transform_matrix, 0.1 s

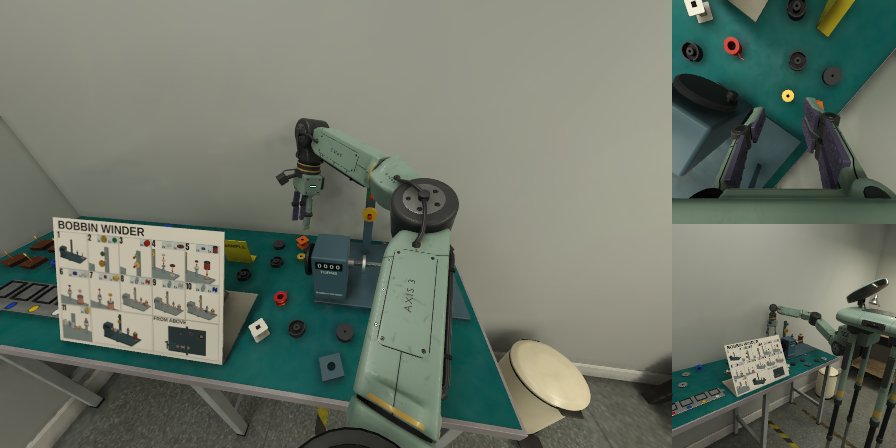R 786 191 168, -16 15 -98, 81 59 -4, 48. Base. Camera 243 12 553, 80 11 -58, 14 -99 0
matrix: -0.571 0.806 -0.158 0.786 0.792 0.591 0.152 0.191 0.216 -0.038 -0.976 0.168; gripper: 0.048
base: 0.000 0.000 0.000

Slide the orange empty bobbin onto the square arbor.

matrix: -0.681 0.730 -0.066 0.821 0.727 0.684 0.066 0.206 0.093 -0.003 -0.996 0.127
